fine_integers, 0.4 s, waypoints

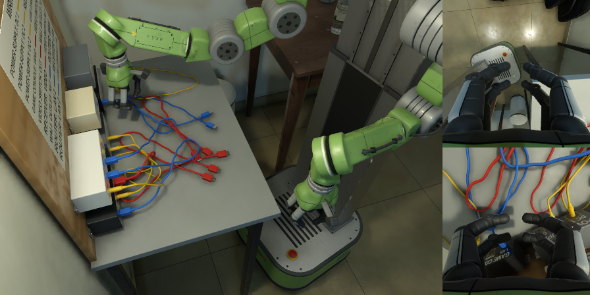R 504 -378 93, 0 1 -100, 70 72 1, 18, tips 18 -17 131, 18 17 131, -18 17 130, -18 -17 130. L 278 198 51, 0 -1 -100, 94 -35 0, 20, tips 18 18 147, 18 -18 147, -18 -18 147, -18 18 147. Base. Camera 686 432 841, -34 -53 -78, -84 54 0
50366,-37770,9288,-11798,-29056,-147,1825,1841,-1719,13059,1842,1706,13063,-1842,1707,13046,-1842,-1719,13048,27812,19751,5066,25797,17820,-8,1971,1842,1810,14674,1842,-1761,14665,-1842,-1776,14673,-1842,1774,14656,0,0,0

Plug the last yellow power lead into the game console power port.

48060,-53211,4178,-15052,-27563,-21,1819,1847,-1741,13054,1842,1767,13045,-1842,1712,13038,-1842,-1787,13065,27826,19707,5063,25805,17825,-16,1982,1842,1747,14670,1842,-1833,14723,-1842,-1745,14707,-1842,1828,14704,4,-4,-3
